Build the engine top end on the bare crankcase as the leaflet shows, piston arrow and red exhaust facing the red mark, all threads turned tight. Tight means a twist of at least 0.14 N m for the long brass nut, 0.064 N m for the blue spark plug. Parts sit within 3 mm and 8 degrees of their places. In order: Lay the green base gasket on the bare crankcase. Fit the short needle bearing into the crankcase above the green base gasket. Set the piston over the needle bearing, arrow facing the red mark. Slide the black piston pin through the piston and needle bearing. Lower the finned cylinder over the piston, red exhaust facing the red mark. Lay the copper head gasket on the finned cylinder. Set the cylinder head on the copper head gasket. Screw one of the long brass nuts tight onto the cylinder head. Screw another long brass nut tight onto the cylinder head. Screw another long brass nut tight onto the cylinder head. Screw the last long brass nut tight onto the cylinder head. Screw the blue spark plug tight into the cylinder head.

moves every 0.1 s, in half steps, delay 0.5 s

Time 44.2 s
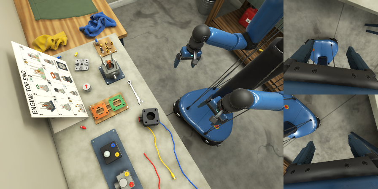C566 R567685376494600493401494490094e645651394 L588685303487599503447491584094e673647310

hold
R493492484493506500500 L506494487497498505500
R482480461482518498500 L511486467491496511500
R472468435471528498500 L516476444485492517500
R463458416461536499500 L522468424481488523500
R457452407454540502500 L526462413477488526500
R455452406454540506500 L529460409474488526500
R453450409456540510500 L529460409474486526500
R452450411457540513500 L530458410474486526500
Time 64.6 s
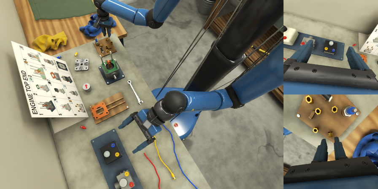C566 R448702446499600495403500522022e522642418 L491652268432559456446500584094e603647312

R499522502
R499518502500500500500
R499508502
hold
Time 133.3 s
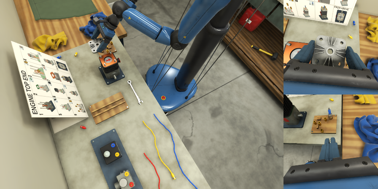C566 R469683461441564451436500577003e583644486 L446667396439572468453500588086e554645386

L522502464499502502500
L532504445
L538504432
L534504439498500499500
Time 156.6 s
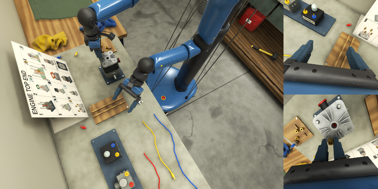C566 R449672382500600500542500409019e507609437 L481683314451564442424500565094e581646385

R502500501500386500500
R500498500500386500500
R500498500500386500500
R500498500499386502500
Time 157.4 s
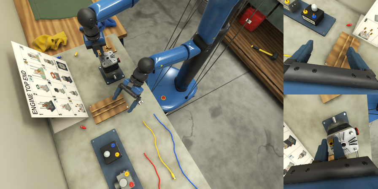C566 R449672382500600500587500548019e507608437 L481683314451564442424500565094e581646385

hold
R500500500500496500500
hold
hold
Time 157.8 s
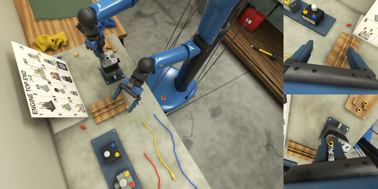C566 R449672383500600501516499599019e507609437 L481683314451564442424500565094e581646385

hold
hold
R501498503
hold
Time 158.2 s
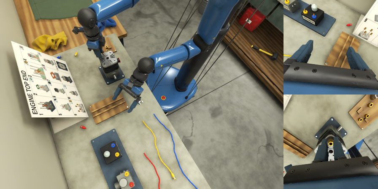C566 R449672383500600501511499599019e507609437 L481683314451564442424500565094e581646385

hold
hold
R500500500500500500488
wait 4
R502498501
R502498501500526500500
R502498501500572500495
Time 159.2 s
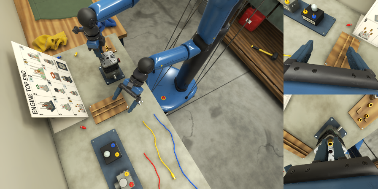C566 R449672383500600501511499599019e507609437 L481683314451564442424500565094e581646385

R502498501500604500500
R502498501500612500500
R502498501500614500500
R500498500500614500500
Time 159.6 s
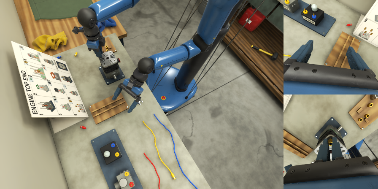C566 R449672383500600500514500599012e507609437 L481683314451564442424500565094e581646385

R500498500500614500500
R500498500500616500500
R500498500500616500500
R500498500500614500500
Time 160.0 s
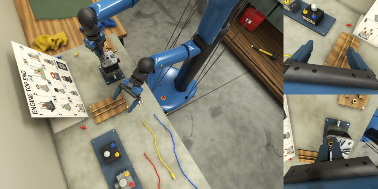C566 R449672383500600500579500561012e507609437 L481683314451564442424500565094e581646385

R498498499500614500500
R497498501500614500500
R497498501500614500500
R497498501500614500500
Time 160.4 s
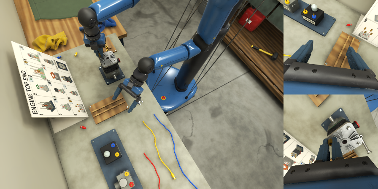C566 R449672383500600500595500468012e508609437 L481683314451564442424500565094e581646385

R497498501500614500500
R497498501500614500500
R496498502500614500500
R496498502500614500500
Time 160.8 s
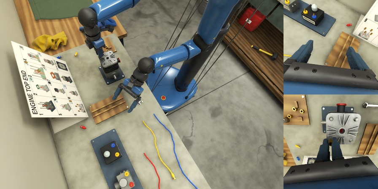C566 R449672383500600500537500407012e508610437 L481683314451564442424500565094e581646385

R498498503500616500500
R498498503500616500500
R498498503501614498500
R498498503501614498500
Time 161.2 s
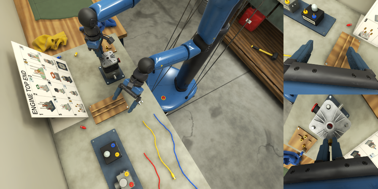C566 R449673382500600500453500412012e508610437 L481683314451564442424500565094e581646385

R498498503502614501500
R500498504502614501500
R500498504500588500500
R500498504500542500500
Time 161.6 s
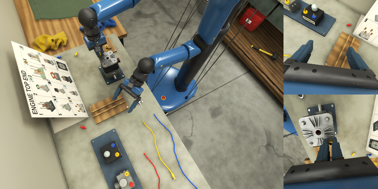C566 R449673382500600500402500480012e508609437 L481683313451564442424500565094e581646385

hold
hold
R500498504500500500510
R500498504500500500507
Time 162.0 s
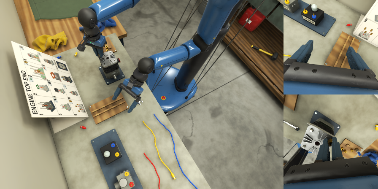C566 R449673382500600500417500556012e508610437 L480683313451565442424500565094e581646385

hold
hold
hold
R502500501
R503500499503492499500
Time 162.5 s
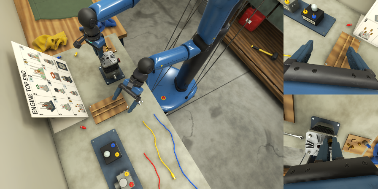C566 R449673382500600499420500560012e508610437 L481683313451564442424500565094e581646385

R501500498502450501500
R500500500500408500500
R500500500500390500500
R500498500498386499500
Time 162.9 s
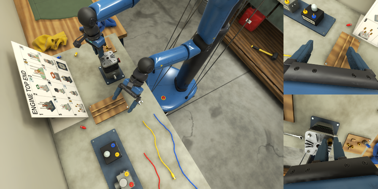C566 R449672383500600500420500559019e508610438 L481683314451564442424500565094e580646385

R502500501498386499500
R501500503500386500500
R500500500500386500500
R501498498500386500500
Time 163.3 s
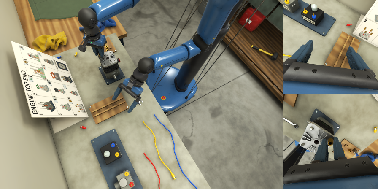C566 R449672383500600500400500495019e508609437 L481683314451564442424500565094e581646385

R500498500500386500500
R500500500500386500500
R500500500499386502500
R502500501500386500500
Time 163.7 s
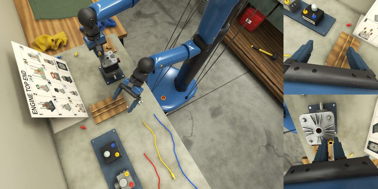C566 R449673383500600500439500421019e507609437 L481683314451564442424500565094e581646385

R502500501500386500500
R500498500500386500500
R500500500500386500500
R500498500500386500500
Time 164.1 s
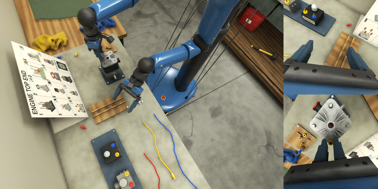C566 R449672383500600500511500401019e507609437 L481683314451564442424500565094e581646385

R500498500500386500500
R500500500500386500500
R500500500500386500500
R502500501500386500500
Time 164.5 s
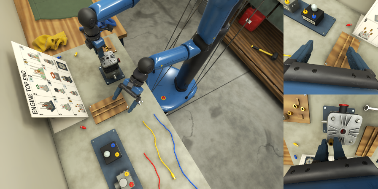C566 R449673383500600500589500454019e507609437 L481683314451564442424500565094e581646385

R502500501500384500500
R500500500500386500500
R500498500500386500500
R500498500500394500500
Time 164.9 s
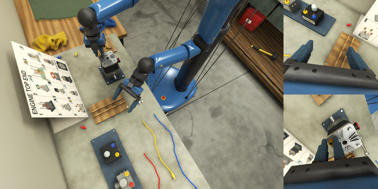C566 R449672383500600500596500528019e507609437 L481683314451564442424500565094e581646385

R500500500498434499500
R500500500498478499500
hold
hold
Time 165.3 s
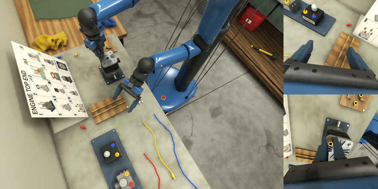C566 R449672383500600501540499592019e507609437 L481683314451564442424500565094e581646385

R500500500500500500488
hold
hold
hold
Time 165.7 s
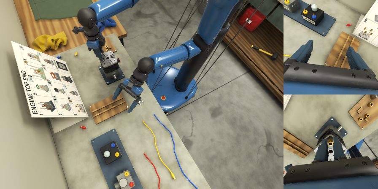C566 R449673383500600500511500599019e507609437 L481683314451564442424500565094e581646385

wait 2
R501498503502526501500
R501498503502572501500
R502498501500604500500
R502498501500612500500
